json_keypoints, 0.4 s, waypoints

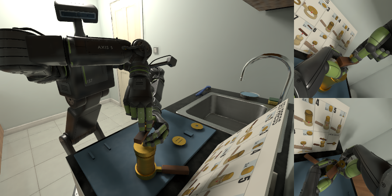R 553 -199 198, -1 0 -100, 53 -85 -1, 20, tips 15 29 124, 24 64 124, 6 65 125, -10 43 56, -22 42 51. L 554 -202 143, -8 -99 -15, -100 8 -1, 5, tips 16 -35 124, 25 -54 125, 7 -55 125, -11 -43 56, -22 -41 51. Base. Camera 743 -488 420, -49 79 -37, 85 52 -3
{"right": {"points": [553.9, -199.3, 318.0, 542.1, -182.0, 198.2, 563.4, -216.0, 197.9], "thumb": [14.7, 29.3, 124.0], "index": [23.7, 64.1, 124.4], "middle": [6.0, 64.7, 124.9], "ring": [-10.0, 42.6, 55.9], "little": [-21.9, 42.0, 50.8]}, "left": {"points": [563.3, -83.8, 160.0, 541.2, -201.1, 142.4, 566.2, -203.2, 142.6], "thumb": [15.9, -34.7, 124.0], "index": [24.6, -54.3, 124.9], "middle": [6.8, -55.3, 124.5], "ring": [-10.6, -43.2, 56.0], "little": [-21.8, -41.4, 51.1]}, "base": [0.0, 0.0, 0.000]}

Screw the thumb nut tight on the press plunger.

{"right": {"points": [554.0, -199.6, 320.0, 538.3, -179.2, 200.2, 567.5, -219.2, 199.8], "thumb": [14.5, 23.0, 124.3], "index": [24.0, 69.7, 124.9], "middle": [6.0, 70.7, 125.2], "ring": [-10.5, 42.1, 56.5], "little": [-21.4, 41.8, 51.2]}, "left": {"points": [562.6, -83.9, 159.2, 543.2, -201.5, 142.2, 563.1, -203.1, 142.3], "thumb": [15.3, -52.9, 117.1], "index": [23.1, -50.0, 123.4], "middle": [5.7, -44.3, 118.4], "ring": [-10.7, -42.8, 55.6], "little": [-21.3, -41.5, 51.2]}, "base": [0.1, -0.1, 0.000]}
